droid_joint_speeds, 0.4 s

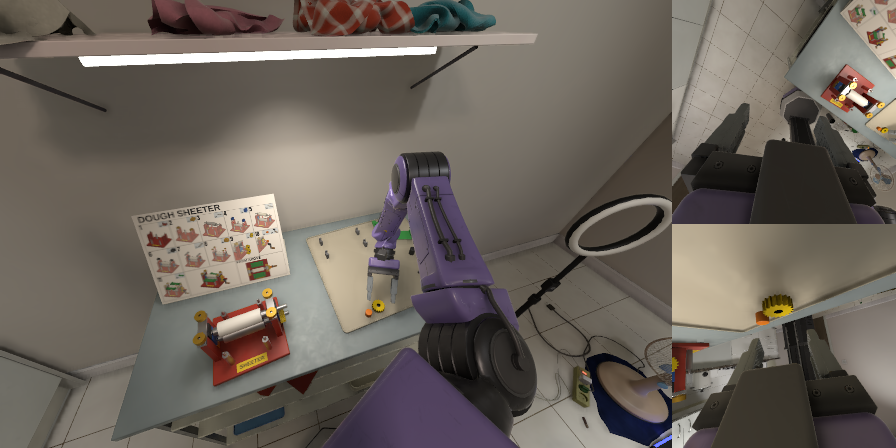R joints 120 36 -21 91 34 -87 27, 292 -414 69, -49 59 -64, -77 -64 0, 64. L joints 154 18 16 67 13 -112 43, 550 301 475, 0 0 -100, 0 -100 0, 94. Torso joints 795. Base. Head -42 42. Camera 112 -56 718, 55 -50 -67, -67 -74 0

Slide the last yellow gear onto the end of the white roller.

[-0.05, 0.01, 0.03, -0.03, 0.00, 0.01, -0.01, 0.32, 0.00, 0.00, 0.00, 0.00, 0.00, 0.00, 0.00, 0.00, 0.000, 0.000, 0.000, 0.000, 0.00, 0.00]
